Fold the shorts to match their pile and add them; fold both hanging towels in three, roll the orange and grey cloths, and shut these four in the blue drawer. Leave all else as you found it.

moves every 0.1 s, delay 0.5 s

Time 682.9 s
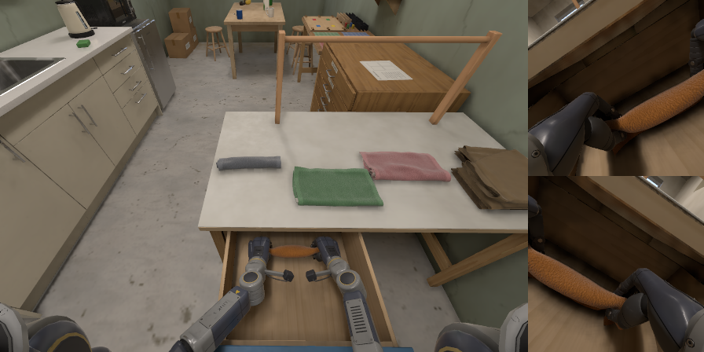C548 R548699332484593532499468595007t516529625i520552626m504550627r487547621l472586610e549633220 L503700332515594532500532405005t518469625i527448626m504448627r487452622l472451609e445636235 E500548

R499502504 L499502504
R499502504 L500503504
R500502504 L500502504501500500500
R500502505 L500502505t500472490i493517493
R500502505 L500502504t500473491i493516494
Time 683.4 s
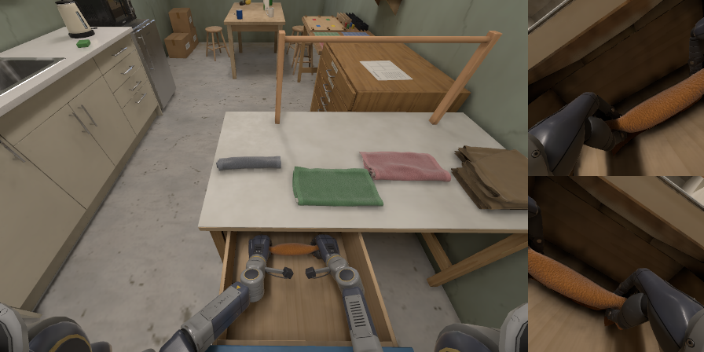C548 R549701335484593532499467595007t516529625i520552626m504550627r487547621l472586610e549633223 L503701335516594532500532405005t518469625i527448626m504448627r487452622l472451609e443636241 E500548

R500502504 L499501505i494517493
R500502504 L499502504
R500501505 L499502505e496498514
R500501504 L500501505t501472490e496498513
R500502504 L499502505
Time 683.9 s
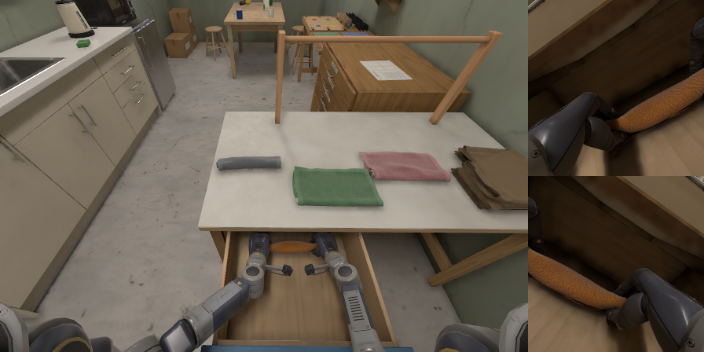C548 R548703338484593532499467595007t516529625i520552626m504550627r487547621l472586610e550634226 L503703337516593533500533406006t516469625i522447626m504449627r487452622l472451609e441635246 E500548

R500501503 L500502502
R500499499 L500499499t502469488i496518492m501511494
L500500498t502466486i496520491m501512493
hold
Lm503512494
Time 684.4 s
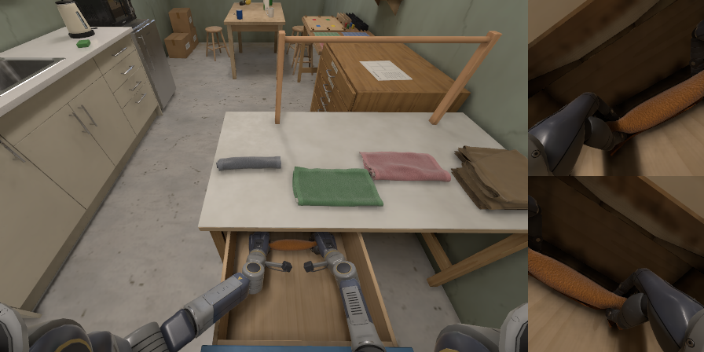C548 R548704340484593532500467595007t516529625i520552626m504550627r487547621l472586610e550635229 L503704340516593532500533406006t516469626i523448626m504449627r487452622l472451609e440635252 E500548

hold
L499500500
Lt501469488
Lt501474491i497517493m498510495
Rt501518494i500490496m500497497r499506501l500501500 L499500499499500500500t500480493i498511496m497506496r500495501l499495501
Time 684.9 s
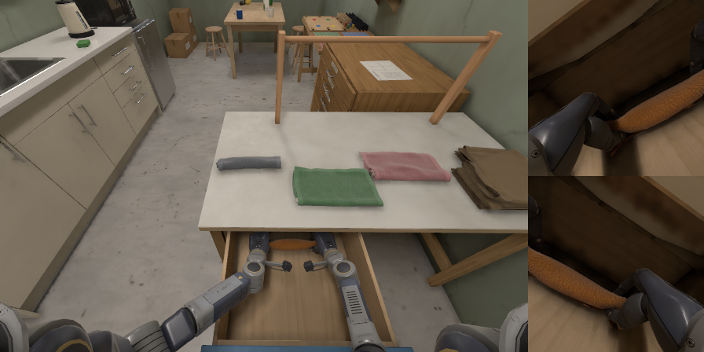C548 R548704340484593532500467595007t516529625i520552626m504550627r487547621l472586610e550635229 L503704340516593532500533405005t516468625i523447626m502449627r487452622l472451609e440635251 E500548

R499499500499500500500t500500499i501511501m499517501r499519503l500502500 L499499500498500500500t498501499i499490501m497488500r499479502l497480503
R499498500498500499500t499483500i501528501m499534501r497534501 L499498500498500500500t497519500i498472501m498473500r498470501l499469502
R500497501498500499500t499477500i499530500m500528499r499532500l501501500 L499498500498500500500t498525499i498469498m500472498r500471499l501470499
R500497500498500500500t499477500i499523498r499522498l501502499 L499498499498500500500t499527499i497474497r502483498l502479497
R500498500497500500500t500489499i499512497m501509497r501509498l500502499 L500499499498500500500t499522498i498488498m500487498r502489498l502489498
